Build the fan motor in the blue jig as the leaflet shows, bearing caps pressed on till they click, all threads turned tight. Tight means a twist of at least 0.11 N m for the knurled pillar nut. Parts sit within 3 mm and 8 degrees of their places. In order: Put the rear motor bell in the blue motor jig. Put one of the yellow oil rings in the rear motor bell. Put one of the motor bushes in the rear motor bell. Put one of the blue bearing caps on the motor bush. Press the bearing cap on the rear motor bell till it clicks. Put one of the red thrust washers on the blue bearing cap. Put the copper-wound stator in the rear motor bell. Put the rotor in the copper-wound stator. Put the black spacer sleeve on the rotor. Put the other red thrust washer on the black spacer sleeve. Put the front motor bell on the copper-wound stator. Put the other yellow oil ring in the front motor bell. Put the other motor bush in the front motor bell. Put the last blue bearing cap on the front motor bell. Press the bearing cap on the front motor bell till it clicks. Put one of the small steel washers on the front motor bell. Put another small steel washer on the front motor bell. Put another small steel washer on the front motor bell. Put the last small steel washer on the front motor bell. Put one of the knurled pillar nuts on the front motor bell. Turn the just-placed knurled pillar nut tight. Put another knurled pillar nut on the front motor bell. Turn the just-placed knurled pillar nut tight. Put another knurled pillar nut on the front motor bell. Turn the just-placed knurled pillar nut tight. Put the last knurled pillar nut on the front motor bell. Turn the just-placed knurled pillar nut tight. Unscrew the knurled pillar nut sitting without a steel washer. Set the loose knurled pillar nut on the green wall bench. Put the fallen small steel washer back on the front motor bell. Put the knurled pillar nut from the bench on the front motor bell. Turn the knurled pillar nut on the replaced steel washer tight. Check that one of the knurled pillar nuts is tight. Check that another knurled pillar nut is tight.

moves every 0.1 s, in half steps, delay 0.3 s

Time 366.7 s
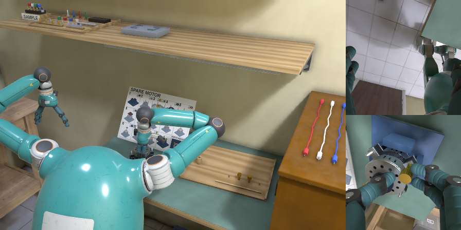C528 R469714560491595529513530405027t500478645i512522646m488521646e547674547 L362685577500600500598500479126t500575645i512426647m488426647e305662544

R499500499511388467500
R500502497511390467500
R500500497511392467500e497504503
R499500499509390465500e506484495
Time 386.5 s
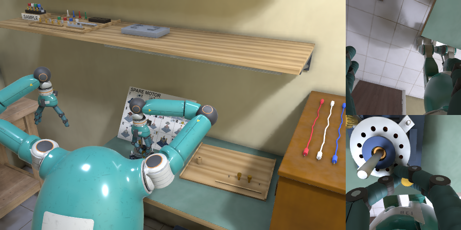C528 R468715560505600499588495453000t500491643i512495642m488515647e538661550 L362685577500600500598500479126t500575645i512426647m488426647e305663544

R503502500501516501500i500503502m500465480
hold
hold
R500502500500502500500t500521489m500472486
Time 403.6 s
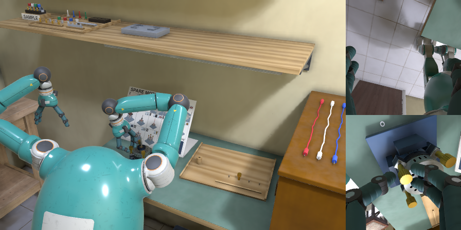C528 R452714567529595508542479588019t500482645i512517647m488517647e509654562 L362685577500600500598500479126t500575645i512426647m488426647e305663544

R500500500479436494500t500502500i500497500m500500499
R500502500496484498500t500503499i500497499m500497499e502514506
R500502500514542504500t500507497i500494497m500494498
R499500499528590507500t500510495i500492496m500492497
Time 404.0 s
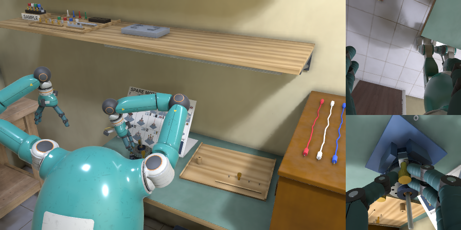C528 R453714567529595508464503593011t500485646i512512647m488512647e510656562 L362685577500600500598500479126t500575645i512426647m488426647e305663544

R497500500535610509500i500493497
R499500501536612511500t500510496i500493497m500491496e498468486
R499500501538614512500
R499500501536614511500t500509497e495466483
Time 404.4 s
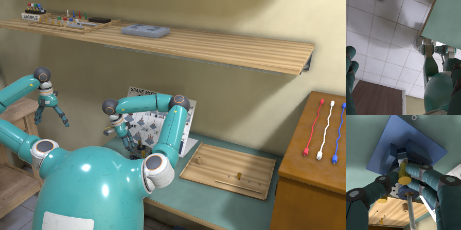C528 R452714567530595508516487598008t500487644i512511646m488512647e509653561 L362685577500600500598500479126t500575645i512426647m488426647e305663544

R498500504536612511500i500492497
R500498503536612511500
R500498503536612511500e493468483
R500500503536614511500
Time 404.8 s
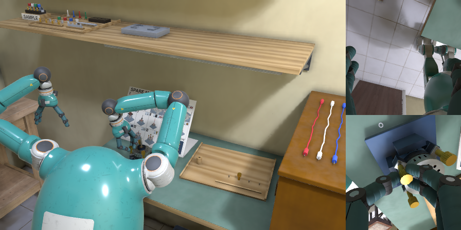C528 R452714567529595508578471556008t500487644i512511646m488512647e508646558 L362685577500600500598500479126t500575645i512426647m488426647e305663544

R500500503536614511500
R501500501536614511500e489466478
R501498501538614509500
R500498500538612509500
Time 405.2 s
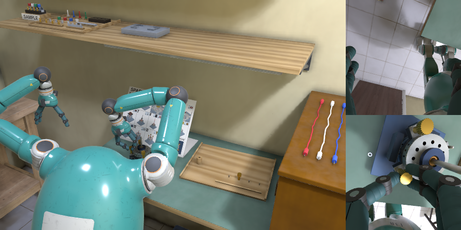C528 R452714568529595508592474472007t500487645i512511647m488512646e507640554 L362685577500600500598500479126t500575645i512426647m488426647e305662544

R500500503536610511500m500493498e486468475
R500500503535610512500e492482485
R501498501536608511500
R501500501535608509500e495490491
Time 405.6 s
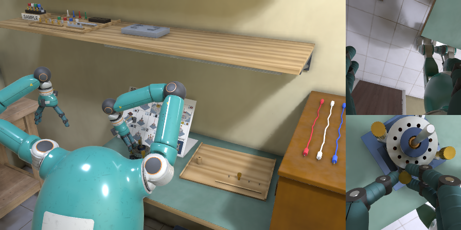C528 R452714568529595508530499405008t500486645i512511646m488511645e504633549 L362685577500600500598500479126t500575645i512426647m488426647e305663544

R500500500533608511500e500502500
R500500500533606511500
R501500501525576507500e495490494
R499500501513534502500t500511495i500495498m500493498
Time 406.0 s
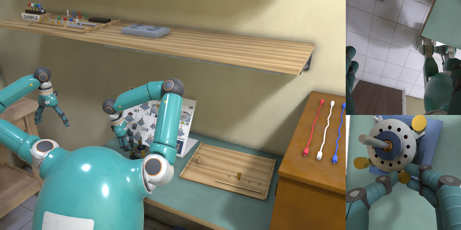C528 R453714568529595508451522415008t500486646i512510646m488511646e503631548 L362685577500600500598500479126t500575645i512426647m488426647e305663544

hold
hold
R500500503500498500500t500510495i500496499m500494498e504508504
R500500503497490500500t500505498i500498499m500497499e510520515
